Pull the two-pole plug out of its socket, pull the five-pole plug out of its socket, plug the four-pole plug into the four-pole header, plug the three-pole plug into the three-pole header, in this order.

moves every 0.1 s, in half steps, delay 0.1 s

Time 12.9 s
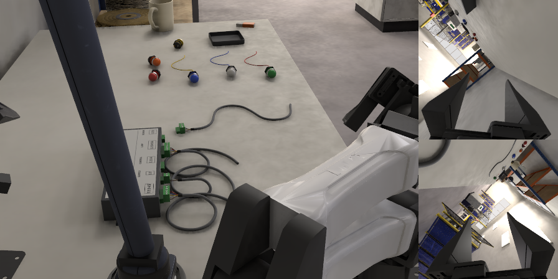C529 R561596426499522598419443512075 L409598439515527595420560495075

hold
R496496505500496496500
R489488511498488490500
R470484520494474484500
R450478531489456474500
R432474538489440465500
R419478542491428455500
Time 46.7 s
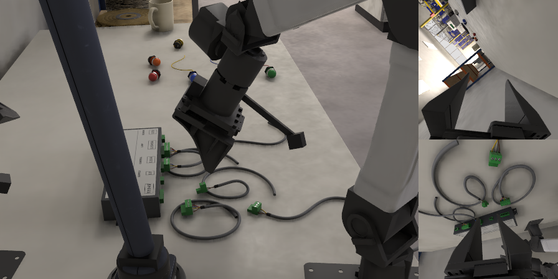C529 R501608421452586515472501404035 L409598439515527595420560495075

R603522435497556488500
R575536456498544490500
R547544476499532493500
R528540490
R512530503
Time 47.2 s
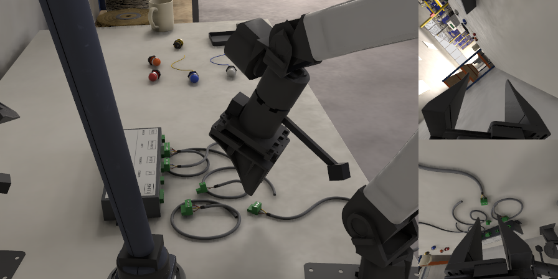C529 R514612412461589524452502412035 L409598439515527595420560495075

R502518510
R498514510
R501512509
R501510507504506502500
R504508506
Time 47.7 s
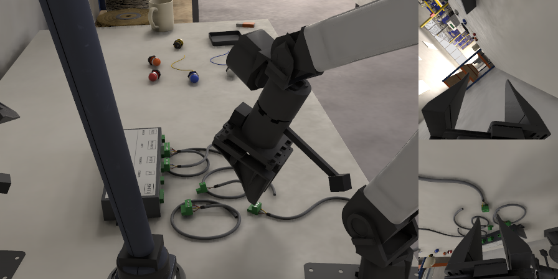C529 R515616412461589525450502414035 L409598439515527595420560495075

R504506506502506501500
hold
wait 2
R502516501497500501497
R503526497495498502496
R503536497495496502500
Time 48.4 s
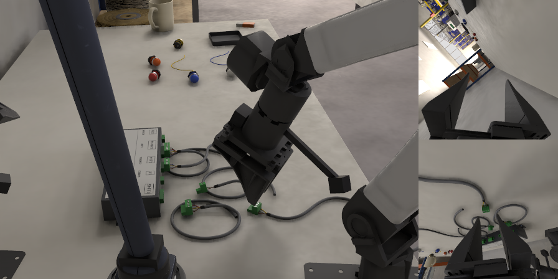C529 R515616412461588526449502414031 L409598439515527595420560495075

R503542497492496503500
R501536498
R497528501
R494520504
R494514504500496504500
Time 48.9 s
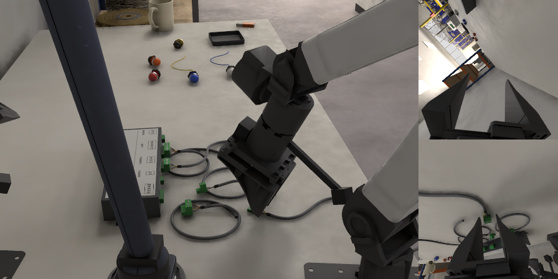C529 R516622411461589522449499414031 L409598439515527595420560495075

R498512504
hold
hold
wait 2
R500508500
hold
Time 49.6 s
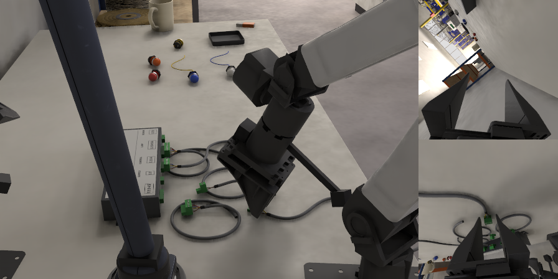C529 R516623412460589523450499414031 L409598439515527595420560495075

hold
R501508498497498501469
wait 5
R499498497499498502500
R496480500
R495454502501496503500
R492424503
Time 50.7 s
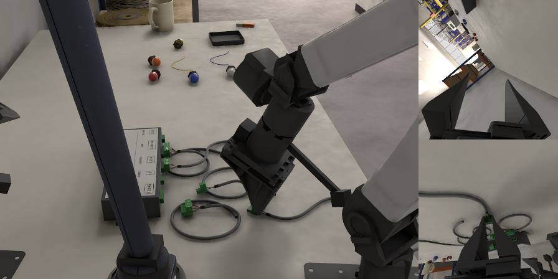C529 R516623412460589522450499414014 L409598439515527595420560495075

R483404519501492503500
R475404539499484502500
R463428562496474498500
R452460588497466497500
R446488601495460496500
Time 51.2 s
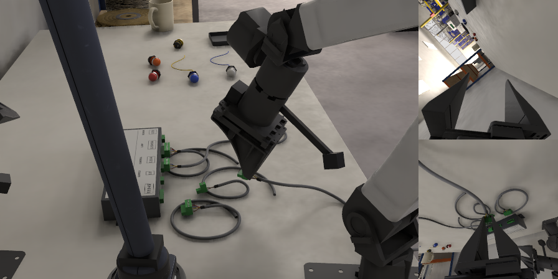C529 R511607420457587523454500411014 L409598439515527595420560495075

R447502606495454496500
R447506606497452497500
R444504607498450499500
R441504608498450499500
R441504610498450499500
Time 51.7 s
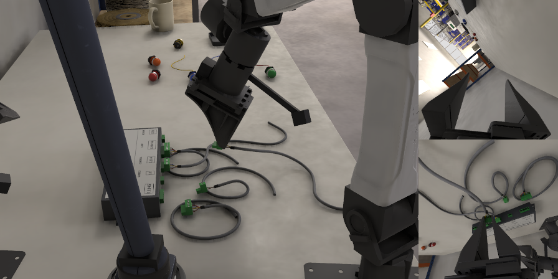C529 R501607439456589513473500404014 L409598439515527595420560495075

R441510608498452499500
R446520597496454498500
R448536576495460496500
R449556550497466492500
R453566524498474490500
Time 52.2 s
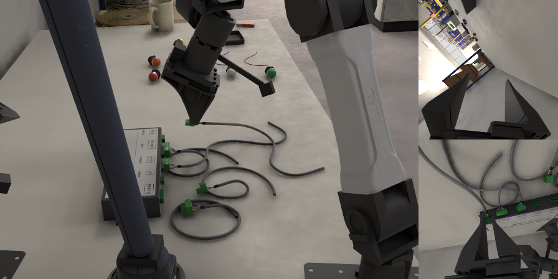C529 R489608462454589505497503400014 L409598439515527595420560495075

R459566504497484492500
R462554497496490494500
R465536500
R470520509
R476512511504500500500
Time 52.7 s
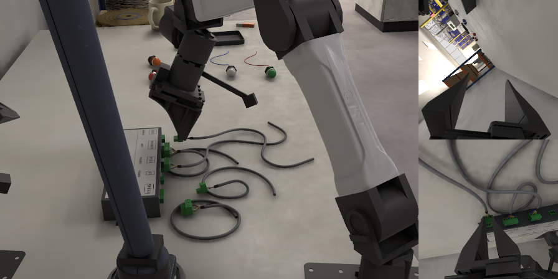C529 R482618464458591497507500400014 L409598439515527595420560495075

R480510511
hold
R485512509
hold
hold
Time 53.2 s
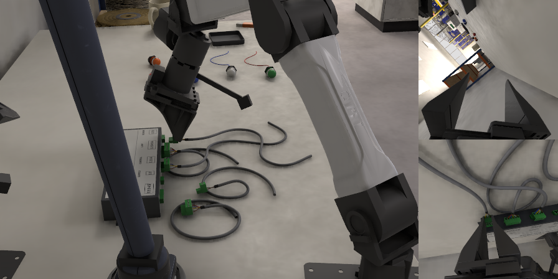C529 R480619464457590497508501400014 L409598439515527595420560495075

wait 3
R483500508504502502500
R479492509505502504500
R475490509
R474490511507502505500
R476492511
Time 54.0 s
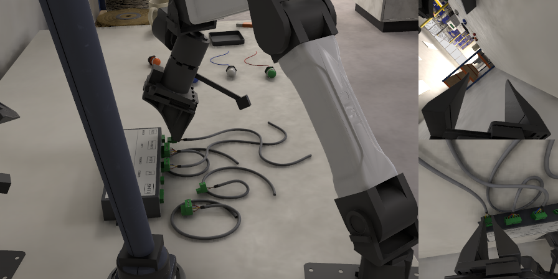C529 R479618465457590498507501400014 L409598439515527595420560495075

R478496510505502504500
R477496508504500506500
R471494507505500509500
R462492508506498511500
R456490507507496514500
R454490507506494516500
hold
R456490507
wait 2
R449486518510494517500
R436484523514492523500
R403480520516486535500
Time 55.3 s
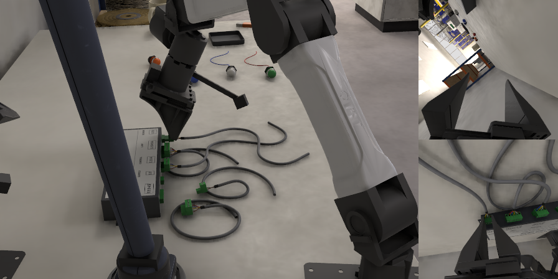C529 R478617465456590499506502400014 L409598439515527595420560495075

R366476509515478547500
R322474479507468560500
R280468450501456574500
R241456430499444591500
R210444415499434604500
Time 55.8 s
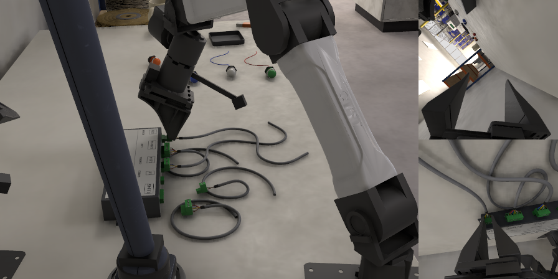C529 R475617465454589500507503400014 L409598439515527595420560495075

R210442410499432604500
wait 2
R268450432499448584500
R317462451501460565500
R369474466499474548500
R422488480499486528500
R489502489497500501500
R550514495495510481500
R561516495495512476500
R554514497
R526508496497506488500
R495500491498502499500
R489498491499500502500
R489498491
R493498495
hold
R495500496498502499516
hold
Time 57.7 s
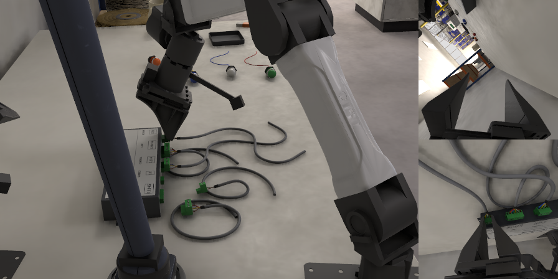C529 R476618465455589499506502400014 L409598439515527595420560495075

hold
hold
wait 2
R503476499501500503503
R512454503504498506510
R528432505
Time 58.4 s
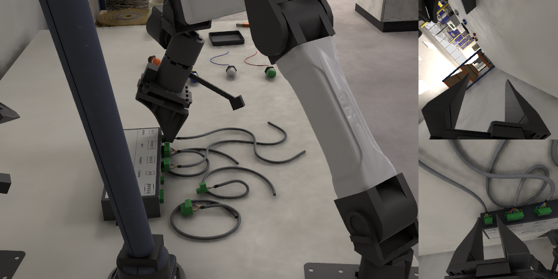C529 R476617465455589499506502400040 L409598439515527595420560495075

R543410505504496506507
R558394507
R564390508506498507503
R556404502
R540426493
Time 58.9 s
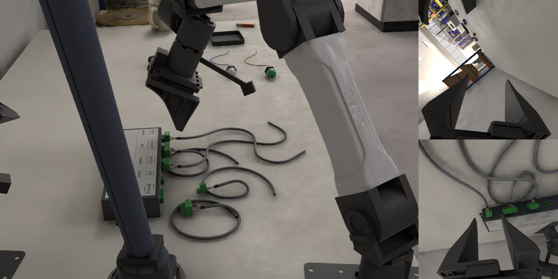C529 R483609466455589500505503400050 L409598439515527595420560495075

R522450490
hold
hold
hold
hold
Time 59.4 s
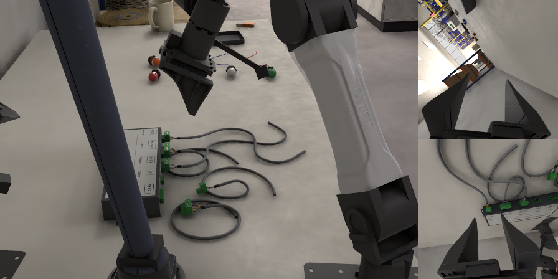C529 R488603466455589499506502400050 L409598439515527595420560495075

R500472500
hold
hold
hold
hold
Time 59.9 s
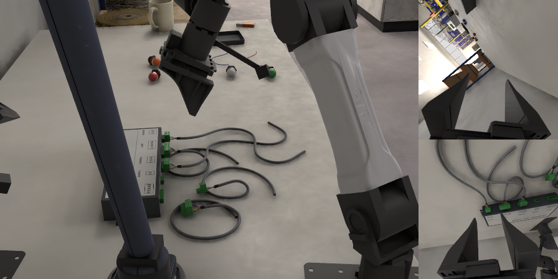C529 R488603465455589499506502400050 L409598439515527595420560495075

hold
hold
hold
hold
hold
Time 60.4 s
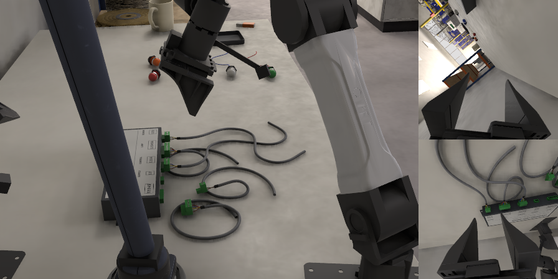C529 R488603465455589499506502400050 L409598439515527595420560495075

done
